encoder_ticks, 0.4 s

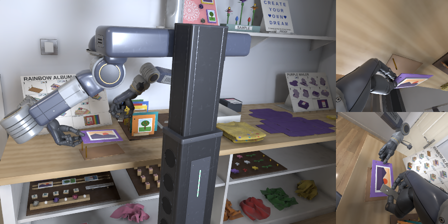R joints 18 67 -91 125 43 -78 49, 293 67 149, 0 0 -100, 55 83 0, 9, tips 17 30 107, 18 63 108, 6 44 66, -10 41 58, -22 41 53. L joints 77 58 -94 81 103 -102 71, 328 233 81, -47 -88 -8, 0 -9 100, 0, tips 15 -40 124, 25 -51 126, 6 -53 125, -10 -43 56, -22 -42 50. Torso joints 582. Base. Camera -763 532 556, 79 -53 -30, -54 -84 6
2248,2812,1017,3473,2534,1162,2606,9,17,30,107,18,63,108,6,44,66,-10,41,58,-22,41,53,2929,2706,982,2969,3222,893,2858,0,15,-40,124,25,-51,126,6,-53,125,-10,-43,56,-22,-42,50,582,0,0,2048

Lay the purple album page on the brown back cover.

2248,2812,1017,3473,2534,1162,2606,0,17,33,105,19,58,107,6,44,66,-10,42,58,-21,40,53,2898,2703,954,2910,3236,885,2862,0,19,-60,116,21,-39,121,5,-46,121,-10,-43,56,-22,-42,50,582,0,0,2048
